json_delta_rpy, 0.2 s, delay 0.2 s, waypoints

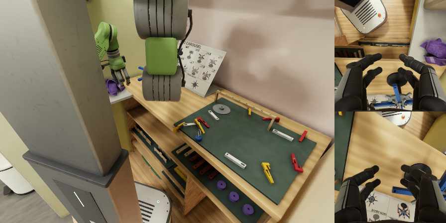R 495 -85 151, -1 1 -100, 11 99 1, 49, tips 18 -32 147, 18 32 147, -18 32 146, -18 -32 147. L 365 140 156, 10 -6 -99, 56 83 0, 38, tips 18 27 147, 18 -27 147, -18 -27 147, -18 27 147. Base. Camera -326 -342 558, 76 25 -60, 31 -95 0

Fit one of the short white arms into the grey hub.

{"right": {"position": {"x": -8.8, "y": -65.0, "z": -22.1}, "rotation": {"roll": -0.7, "pitch": 0.1, "yaw": 8.0}, "thumb": {"thumb_x": -0.1, "thumb_y": 0.4, "thumb_z": 0.1}, "index": {"index_x": 0.0, "index_y": 0.4, "index_z": 0.1}, "middle": {"middle_x": 0.0, "middle_y": -1.0, "middle_z": 0.1}, "ring": {"ring_x": 0.0, "ring_y": 0.8, "ring_z": -0.3}}, "left": {"position": {"x": 0.4, "y": 1.2, "z": -0.3}, "rotation": {"roll": 0.1, "pitch": 0.0, "yaw": 0.0}, "thumb": {"thumb_x": 0.0, "thumb_y": 0.2, "thumb_z": 0.0}, "index": {"index_x": 0.0, "index_y": 0.0, "index_z": 0.2}, "middle": {"middle_x": 0.0, "middle_y": 0.0, "middle_z": 0.2}, "ring": {"ring_x": 0.0, "ring_y": 0.0, "ring_z": 0.2}}, "base": {"forward": 0.5, "left": -0.4, "turn_left": 0.0}}
